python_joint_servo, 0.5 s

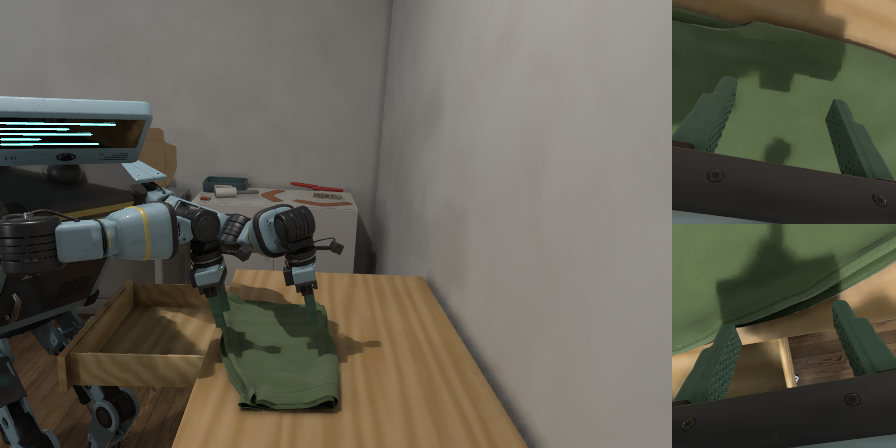R joints 133 0 -94 78 -91 78 42, 552 97 868, 21 13 -97, 60 -80 2, 71. L joints 111 14 -46 56 41 -107 -118, 710 219 876, 20 13 -97, 61 -79 1, 70. Torso joints 290. Base. Camera 1283 -673 1370, -49 83 -26, 85 52 6
right.servo_j([2.322, 0.004, -1.635, 1.359, -1.585, 1.365, 0.725])
right.gripper.move(0.071)
left.servo_j([1.937, 0.245, -0.803, 0.985, 0.720, -1.872, -2.055])
left.gripper.move(0.070)
torso.move(0.290)
base.move(0.000, 0.000, 0.000)

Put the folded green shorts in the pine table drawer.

right.servo_j([2.289, -0.020, -1.656, 1.318, -1.600, 1.348, 0.709])
left.servo_j([1.932, 0.222, -0.809, 0.891, 0.718, -1.818, -2.092])
